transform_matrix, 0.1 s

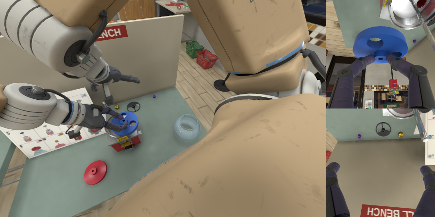R 437 -153 373, 47 -32 -82, 51 86 -5, 126, tips 0 -84 141, 0 83 141. L 328 -88 307, -5 -56 -83, 100 -10 0, 19, tips 0 18 146, 0 -17 146. Base. Head -44 53. Camera 71 -51 664, 43 -42 -80, -70 -71 0
right matrix: -0.721 0.511 0.468 0.437 0.398 0.859 -0.323 -0.153 -0.567 -0.047 -0.822 0.373; gripper: 0.126; thumb: 0.000 -0.084 0.141; index: 0.000 0.083 0.141
left matrix: 0.082 0.995 -0.053 0.328 0.822 -0.097 -0.561 -0.088 -0.564 0.003 -0.826 0.307; gripper: 0.019; thumb: 0.000 0.018 0.146; index: 0.000 -0.017 0.146
base: 0.000 0.000 0.000
head: -0.776 0.926

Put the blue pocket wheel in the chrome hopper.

right matrix: -0.721 0.511 0.468 0.436 0.398 0.858 -0.324 -0.153 -0.567 -0.047 -0.822 0.373
left matrix: 0.078 0.995 -0.058 0.350 0.818 -0.097 -0.566 -0.088 -0.569 -0.003 -0.822 0.348; gripper: 0.004; thumb: 0.000 0.005 0.141; index: 0.000 0.001 0.139
